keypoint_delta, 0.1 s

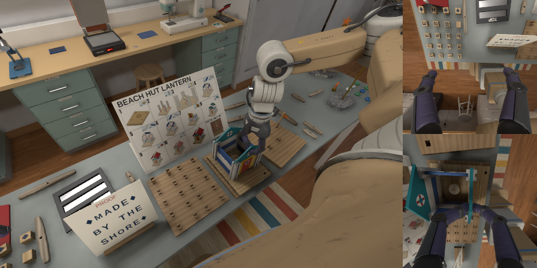R 163 517 395, 1 100 -1, 56 -2 -83, 0, tips 0 -8 145, 0 9 146. L -378 332 44, 0 100 0, 79 0 62, 126, tips 0 75 146, 0 -74 147. Base. Head -38 48. Camera 676, 0 75 67, 100 0 0

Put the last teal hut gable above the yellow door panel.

R501503500t500512495i500481491 L500500500 B500500500
